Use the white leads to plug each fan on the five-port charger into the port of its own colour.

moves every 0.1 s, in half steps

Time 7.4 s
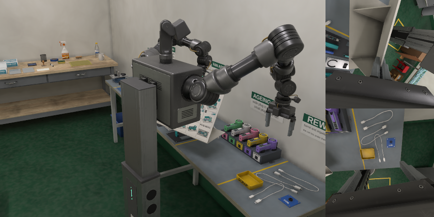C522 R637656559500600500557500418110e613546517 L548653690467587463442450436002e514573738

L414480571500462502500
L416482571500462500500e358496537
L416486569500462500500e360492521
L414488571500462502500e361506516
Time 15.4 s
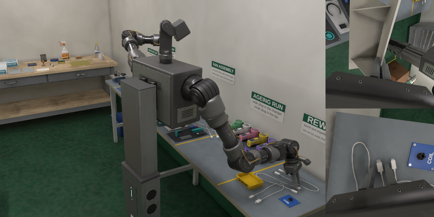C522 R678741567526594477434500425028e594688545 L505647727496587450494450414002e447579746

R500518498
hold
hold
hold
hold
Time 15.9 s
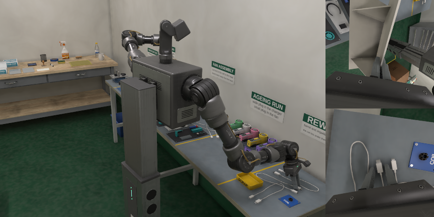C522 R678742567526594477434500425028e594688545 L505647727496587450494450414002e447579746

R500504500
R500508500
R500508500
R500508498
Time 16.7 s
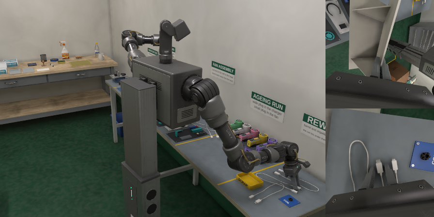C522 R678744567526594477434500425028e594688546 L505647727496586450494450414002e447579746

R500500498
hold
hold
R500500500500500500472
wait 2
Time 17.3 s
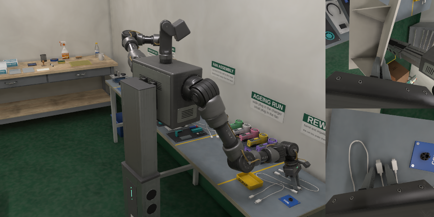C522 R678744567526594477434500425021e594688546 L505647727496587450494450414002e447579746

hold
hold
hold
R500500498
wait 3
R500476502
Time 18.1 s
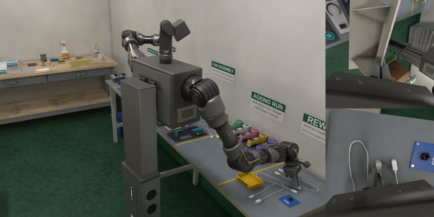C522 R678744567526594477434500425015e594688546 L505647727496587450494450414002e447579746

R499446506503498496500
R501416520506496485500
R503396537509494475500
R504384549512492469500
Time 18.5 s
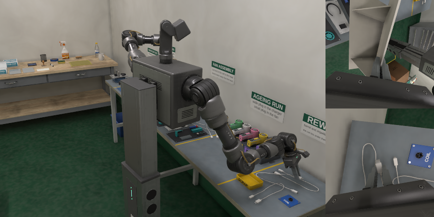C522 R678727572536591482437510423015e592689542 L505647727496586450494450414002e447579746

R498388558514490468500
R475430577511480479500
R448480590505470495500
R413512577497460506500
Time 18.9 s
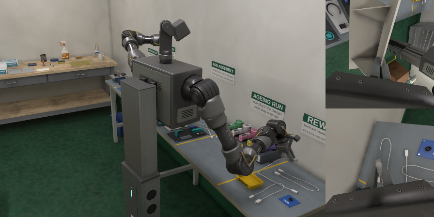C522 R673712587551586495451524416015e590690541 L505647727496587450494450414002e447579746

R385522557493450509500
R371526545488448511500
R373524545487448510500
R387522561487444508500
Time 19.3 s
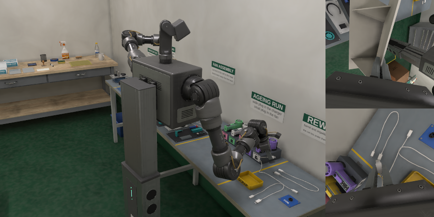C522 R647717599545589506484515402015e574696540 L505647727496587450494450414002e447578746

R408524580487440508500
R448532600485440506500
R481546608487444504500
R496566588489456505500
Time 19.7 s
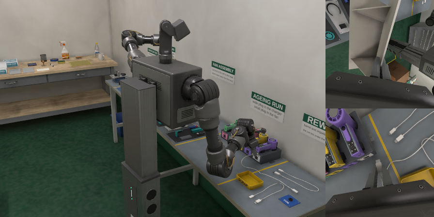C522 R634724619536592515527505404015e570698552 L505647727496587450494450414002e447578746

R500580557489468505500
R508566533494480503500
R513540520498490502500
R511520510
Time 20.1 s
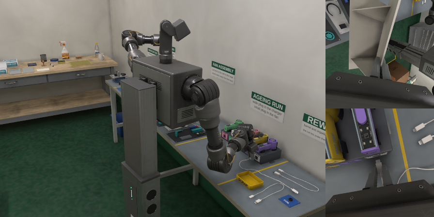C522 R635737628531594515543500410015e572697558 L505647727496587450494450414002e447579746

hold
hold
hold
hold
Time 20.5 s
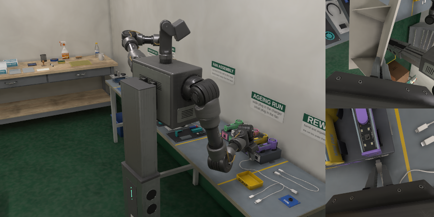C522 R636738629531594515543500410015e572697559 L505648727496586450494450414002e447579746

hold
R500500498
R502500498
hold
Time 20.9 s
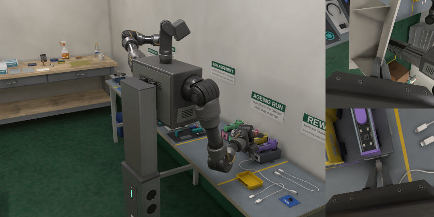C522 R636738628531594515543500410015e572697559 L505647727496586450494450414002e447579746

hold
hold
hold
hold
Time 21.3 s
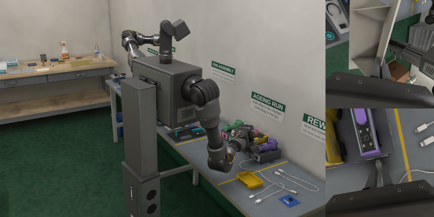C522 R636738628531594515543500410015e572697559 L505647727496587450494450414002e447579746

hold
R502500500500498500500
R506500501
R508500503
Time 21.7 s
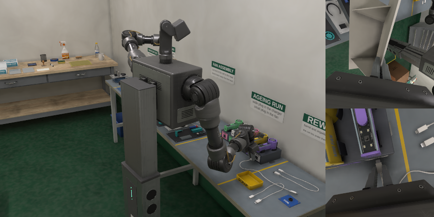C522 R636738629531594515544500410015e572697559 L505647727496587450494450414002e447579746

R506500503
R506500501
R506500501
R510500503
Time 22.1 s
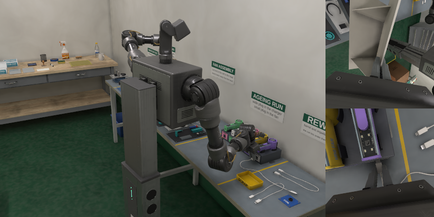C522 R638738629531594515544500410015e573697560 L505647727496587450494450414002e447579746

R513500506
R515500506
R519500509
R523500509
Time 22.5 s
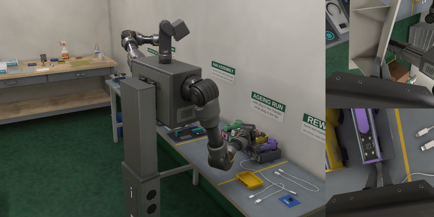C522 R639738630530594515544500410015e574696562 L504647727496587450494450414002e447579746

R523500509
R519500509
hold
hold
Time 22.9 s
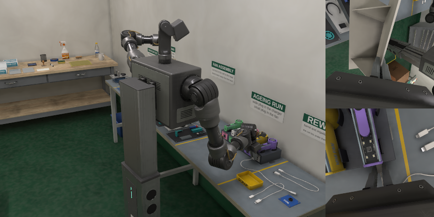C522 R639738630529595514544500410015e575696563 L504647726497587450494450414002e447579746

hold
R510500503
R502500498
R498500498
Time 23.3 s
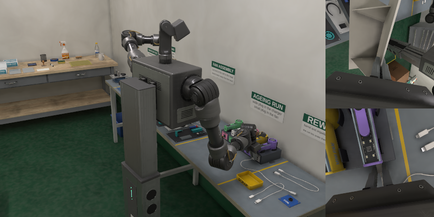C522 R639738630530594515544500410015e574696562 L505647727496587450494450414002e447579746

R496500497
hold
hold
hold
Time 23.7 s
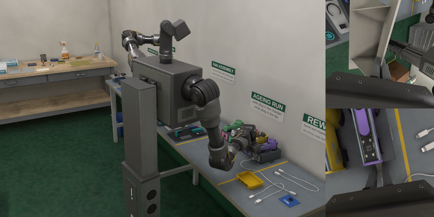C522 R639738630531594515544500410015e574696561 L505647727496586450494450414002e447579746

hold
hold
hold
hold
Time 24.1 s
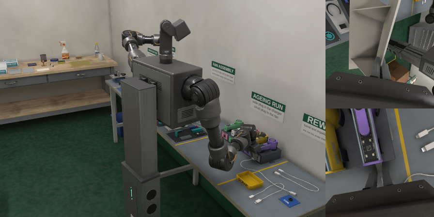C522 R639738630531594516544500410015e574696561 L505648727496586450494450414002e447579746

hold
hold
hold
hold
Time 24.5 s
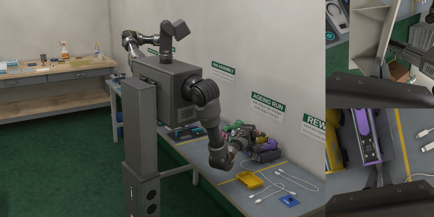C522 R639738630531594516544500410015e574696561 L505648727496586450494450414002e447579746

hold
hold
hold
R498498498500500500500
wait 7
R500500498500500500513
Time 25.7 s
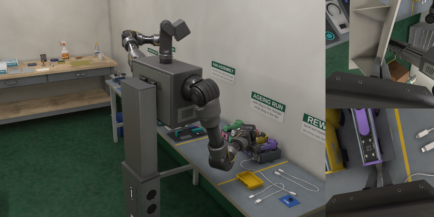C522 R639738630531594516544500410015e574696561 L505647727496586450494450414002e447579746

hold
hold
hold
R498496500
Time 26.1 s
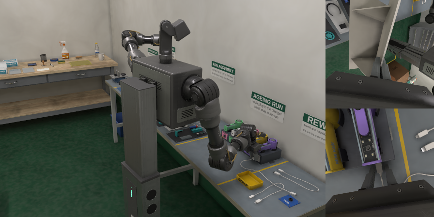C522 R639738630531594516544500410028e574696561 L505647727496587450494450414002e447579746

R489480494
R479460491502500500500
R478432497508498499500
R479410505515498496500
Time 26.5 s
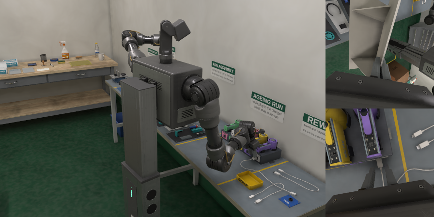C522 R636729629531593519545503411028e570697561 L505647727496586450494450414002e447579746

R478406513521498495500
R473418519523498495500
R475442519517498494500
R482462514511498495500
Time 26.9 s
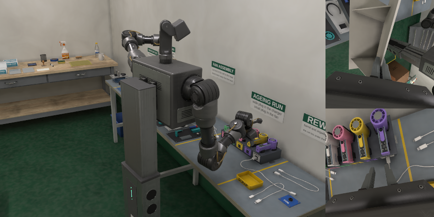C522 R631712632535588532546514412028e561698567 L505648727496586450494450414002e447579746

R491484507506498499500
hold
R500500500
hold
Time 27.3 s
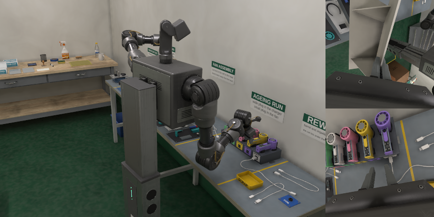C522 R629710633535587535547516413028e559698568 L505647727496587450494450414002e447579746

hold
hold
R500500500
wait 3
Re514502484
Re526500471
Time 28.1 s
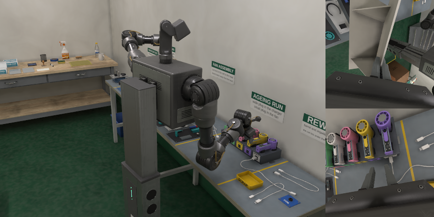C522 R629710634535587535547516413028e560698567 L505648727496586450494450414002e447579746

Re530500472
R500500500e530498476
Re531496478
Re535494479
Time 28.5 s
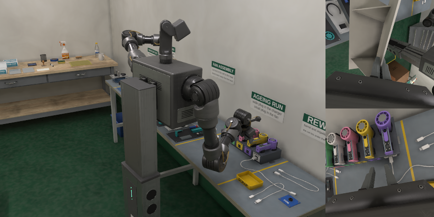C522 R629710634535587535547516413028e567698562 L505647727496587450494450414002e447578746

Re537494481
Re538492485
Re540490487
Re542488488
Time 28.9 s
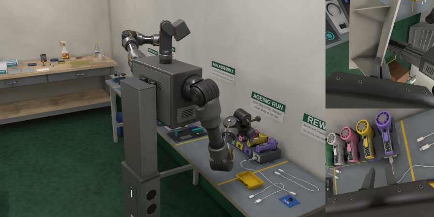C522 R629710634535587535547516413028e575696558 L505647727496586450494450414002e447579746

Re546484490
R500496498500498498500e542484491
R507484491501490492500e513496492
R517476482500478488500e480508499
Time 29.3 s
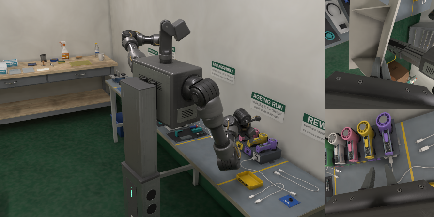C522 R630708633536586537550515415028e581694557 L505648727496586450494450414002e447579746

R533480468493462479500e451516516
R547490454483448474500e428518539
R554498443478440469500e425512563
R559502437476436467500e441500579
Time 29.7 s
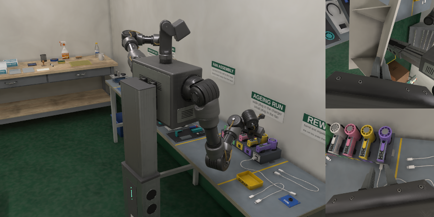C522 R639705624537583542578496438028e568697565 L505647727496587450494450414002e447578746

R561506436476434467500e468490587
R563510436476432469500e501480581
R561526438475426476500
R559542439473420488500
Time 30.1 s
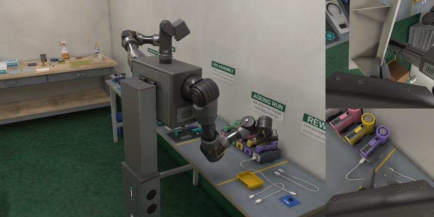C522 R652708611532583546595471488028e567693582 L505647727496586450494450414002e447578746

R554564447473420504500
R547582452473422521500
R536584460474434527500
R526574469476446525500
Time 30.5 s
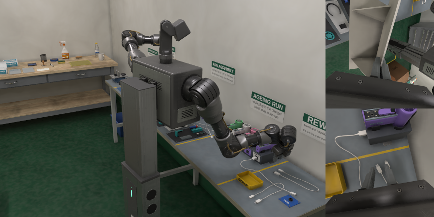C522 R662724601496592538588485545028e589686579 L505647727496587450494450414002e447578746

R517556478481460520500
R510536485488474515500
R503518490493486507500
R503506496
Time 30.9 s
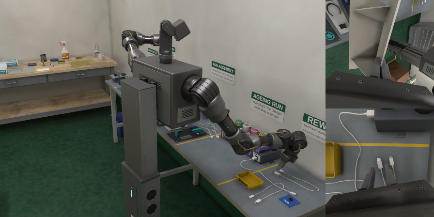C522 R665733597478594526576500565028e600681576 L505647727496586450494450414002e447578746

R500502500500500500500
hold
hold
R498512502500500500500
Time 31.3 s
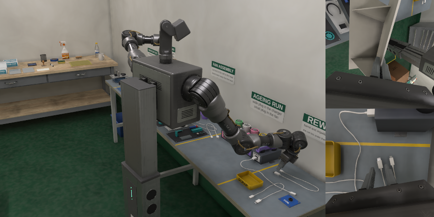C522 R665734597478594526576500565028e600680576 L505647727496586450494450414002e447578746

R497530504500498500500
R497536506
R497534506
R498530502
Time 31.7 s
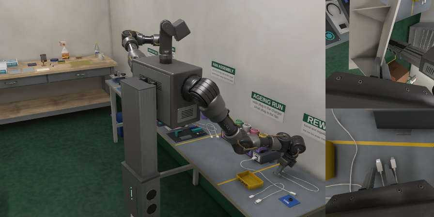C522 R664741598477594526575500566028e600680577 L505647727496587450494450414002e447578746

R498526500
R500516500
R500506500
hold
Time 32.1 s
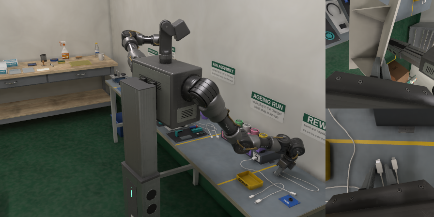C522 R664744598478594526575500566028e600680578 L505647727496587450494450414002e447578746

R500502500500498500472
hold
hold
hold
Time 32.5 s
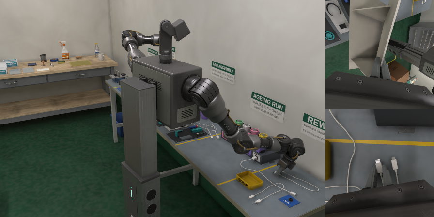C522 R664744598477594526575500566015e601680577 L505647727496587450494450414002e447578746

R500502500
hold
hold
R500480500500502500500
R502456502503506496500
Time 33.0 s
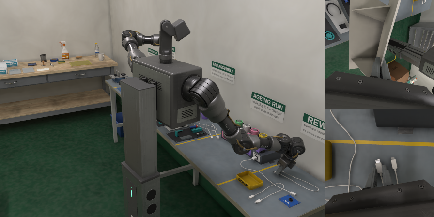C522 R664741598478594526576499566015e600680577 L505647727496586450494450414002e447579746

R503432510508516485500
R502416518516530474500
R502398527523544463500
R506384533528554457500
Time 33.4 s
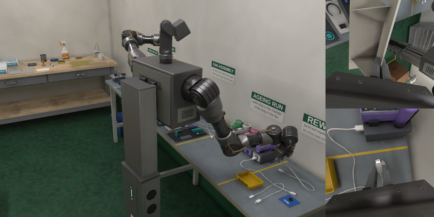C522 R665721603508591540587474542015e588686582 L505647727496587450494450414002e447578746

R508390543527560463500e429514545
R505406551526564475500
R471452553519562496500
R431502547512554518500
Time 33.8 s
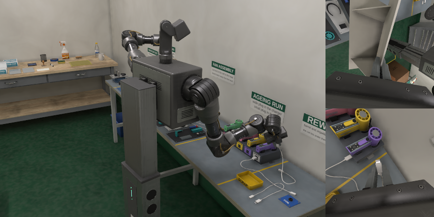C522 R661706614537583542592461496015e574690586 L505648727496586450494450414002e447579746

R400528537508550527500
R385534527506544529500
R380538524506542529500
R383538533506546529500
